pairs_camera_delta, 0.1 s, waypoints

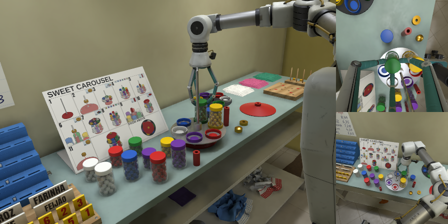R 134 -45 1035, 7 91 41, 23 38 -89, 43, tips 0 -25 199, 24 15 199, -25 16 199. Base. Camera 527, -6 -91 -41

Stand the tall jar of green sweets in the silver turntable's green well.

position x=+1 y=+5 z=+2 rotation rx=+0.3 ry=-0.3 rz=+0.6 grip=-14 thumb thumb_x=+1 thumb_y=+15 thumb_z=-4 index index_x=-23 index_y=-11 index_z=-8 middle middle_x=+22 middle_y=-12 middle_z=-7 | base forward=+0 left=+0 turn_left=+0.0
